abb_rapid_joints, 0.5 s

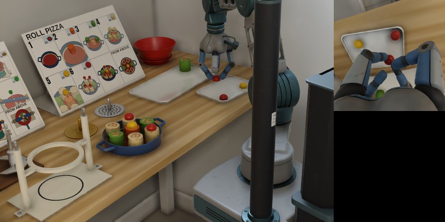R joints 55 -35 17 96 2 67 -63, 520 -274 73, 0 -1 -100, 75 66 -1, 20, tips 0 -19 157, 21 0 125, 0 20 159, -21 0 125. Torso joints 518. Camera -734 980 812, 70 -57 -44, -65 -76 -5
MoveAbsJ [54.6,-34.6,16.6,95.8,1.7,67.3,-62.6], vmax, fine, tool0;
g_MoveTo 20.0;
Set_thumb [0.0,-19.1,157.3];
Set_index [20.8,0.0,124.6];
Set_middle [0.0,19.9,158.6];
Set_ring [-20.8,0.0,124.6];
Set_torso [517.8];

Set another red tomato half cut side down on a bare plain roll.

MoveAbsJ [45.7,-41.9,6.0,107.8,1.6,66.6,-46.3], vmax, fine, tool0;
g_MoveTo 5.4;
Set_thumb [0.0,-12.3,154.1];
Set_index [20.9,0.0,124.5];
Set_middle [0.0,6.8,153.1];
Set_ring [-20.9,0.0,124.5];
